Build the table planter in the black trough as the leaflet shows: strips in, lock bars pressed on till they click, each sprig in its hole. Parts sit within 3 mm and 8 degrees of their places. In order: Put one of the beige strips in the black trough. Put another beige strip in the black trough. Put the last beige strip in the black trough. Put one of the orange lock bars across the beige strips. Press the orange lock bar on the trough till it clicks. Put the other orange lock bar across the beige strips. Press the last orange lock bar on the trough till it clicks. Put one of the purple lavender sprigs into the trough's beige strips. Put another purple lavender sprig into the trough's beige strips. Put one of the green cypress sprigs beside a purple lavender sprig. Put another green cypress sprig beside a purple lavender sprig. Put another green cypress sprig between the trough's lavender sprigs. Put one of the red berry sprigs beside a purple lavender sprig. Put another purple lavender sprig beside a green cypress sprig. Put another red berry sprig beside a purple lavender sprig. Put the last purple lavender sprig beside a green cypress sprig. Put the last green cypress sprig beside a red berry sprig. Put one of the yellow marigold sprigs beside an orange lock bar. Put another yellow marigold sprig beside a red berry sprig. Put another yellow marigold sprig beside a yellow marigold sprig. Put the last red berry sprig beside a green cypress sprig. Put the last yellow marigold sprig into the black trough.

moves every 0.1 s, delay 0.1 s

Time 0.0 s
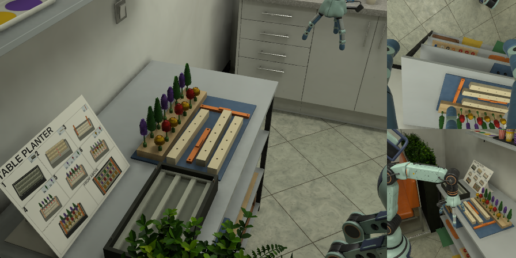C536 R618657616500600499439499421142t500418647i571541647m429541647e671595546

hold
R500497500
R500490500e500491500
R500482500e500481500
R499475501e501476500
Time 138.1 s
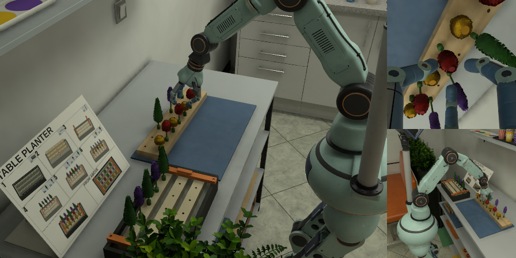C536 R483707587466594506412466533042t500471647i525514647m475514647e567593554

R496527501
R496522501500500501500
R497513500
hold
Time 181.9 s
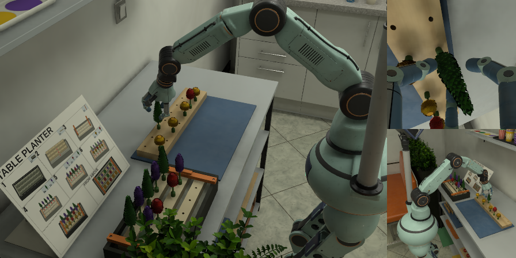C536 R462713579478594527455466582046t500469646i527515647m474516647e549608546

Rt500505500i496498500m505497500
hold
Rt500505500i496498500m505497500
Rt500505500i496497500m505497499
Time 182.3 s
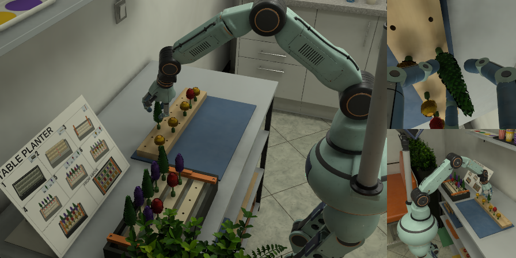C536 R462713579478594527455466582038t500473646i524514647m477514647e549608546

Rt500505500i496497500m505497499
Rt500505500i496497500m505497500
Rt500505500i496498500m504497500
Rt500502499i497499499m502498499
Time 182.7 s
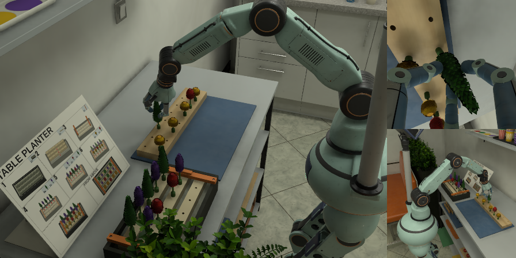C536 R462713579478594527455466582029t500478647i521512647m481511647e549608546

Rt500504498i493496497m506496497
Rt500507496i489494494m510494494
Rt500508496m511494494
hold
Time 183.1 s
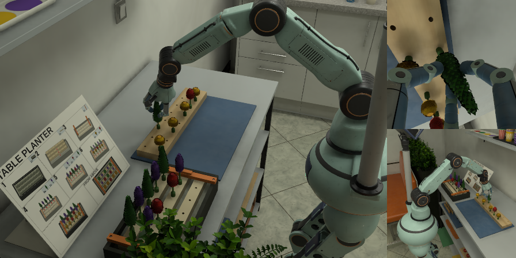C536 R462713579478594527455466582026t500479646i519511646m482510646e549608546

hold
R500487500
R501474498
R507467489499498500500
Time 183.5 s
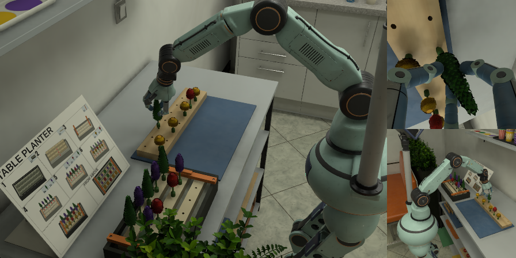C536 R462711579478594527455466582026t500479646i519511646m482510646e549607546

R513467479499496499500
R519469470500494499500
R523471463500493499500
R524471461499493498500
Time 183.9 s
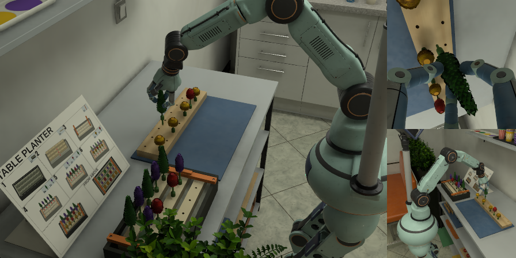C536 R468696568476594525449466579026t500479646i519511646m482510646e558597541

R524471461499493498500
R523472461499492498500
R523473460499492498500
R522475457499492498500
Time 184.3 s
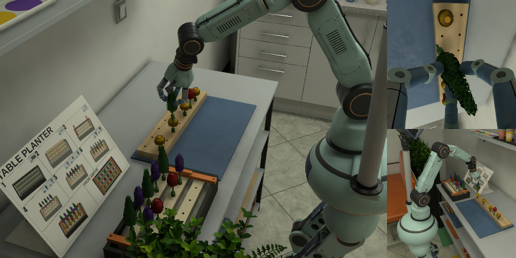C536 R479683551476595521440468573026t500479646i519511646m482510646e571586535

R519479455499492499500
R515484453499492499500
R513489450499493499500
R510494448499493499500
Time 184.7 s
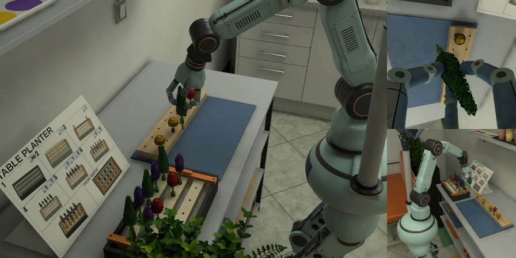C536 R486674531474595518431469565026t500479646i519511646m482510646e582580529

R507498447499492499500
R506499446499492499500
R505500446499492499500i490495496m511496495
R505501446499492499500
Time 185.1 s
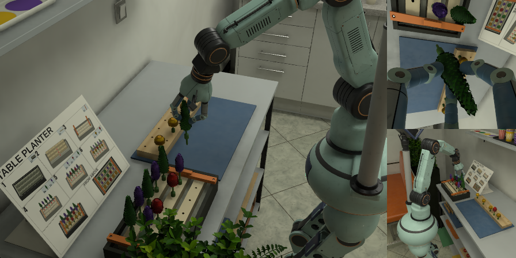C536 R490673508473595514424470557026t500479646i519511646m482510646e584579523

R505501448499493499500
R503502448499492500500
R498506448499491500500
R486514455499491500500
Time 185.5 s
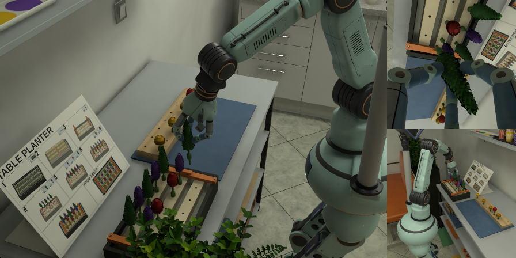C536 R491674484472595511417470548026t500479646i519511646m483511646e582581516

R474523465499491500500
R465529475499492500500
R463532483499492500500
R473533491
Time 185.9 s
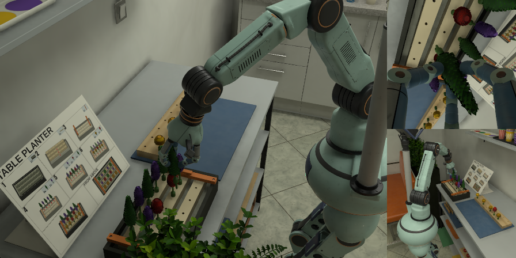C536 R480684470472596507412471538026t500479646i519511646m483511646e570589507

R486530497500498501500
R495519500
hold
hold
